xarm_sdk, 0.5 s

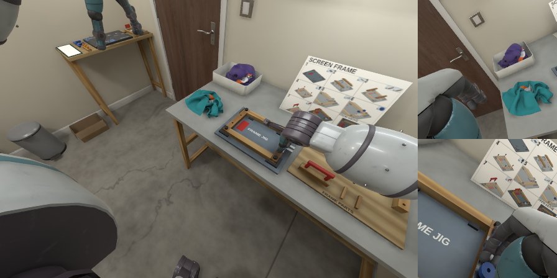R 688 -85 65, -1 -2 -100, 97 -26 0, 25, tips 21 36 153, 34 81 154, 9 81 155. L 541 517 446, 0 0 -100, -100 0 0, 119, tips 21 13 152, 30 -130 154, 6 -130 154. Base. Camera 197 35 601, 55 29 -78, 46 -89 0
right.set_servo_cartesian([688.3, -84.9, 64.5, -179.8, 1.1, 74.8])
right.set_gripper_position(180)
right.move_thumb(21.4, 35.5, 153.2)
right.move_index(33.8, 81.1, 154.2)
right.move_middle(8.9, 81.3, 154.6)
left.set_servo_cartesian([540.8, 516.9, 445.9, -179.9, -0.1, -90.0])
left.set_gripper_position(850)
left.move_thumb(21.4, 13.5, 151.9)
left.move_index(29.9, -129.6, 153.6)
left.move_middle(5.7, -130.1, 154.5)
base.move(0.0, 0.0, 0.0)

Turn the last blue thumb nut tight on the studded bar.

right.set_servo_cartesian([688.8, -87.3, 65.6, -179.9, 0.4, 127.7])
right.set_gripper_position(187)
right.move_thumb(21.4, 34.8, 153.2)
right.move_middle(8.9, 81.1, 154.6)
left.set_servo_cartesian([540.8, 517.2, 445.5, -179.9, 0.0, -90.0])
base.move(0.1, 0.1, 0.0)
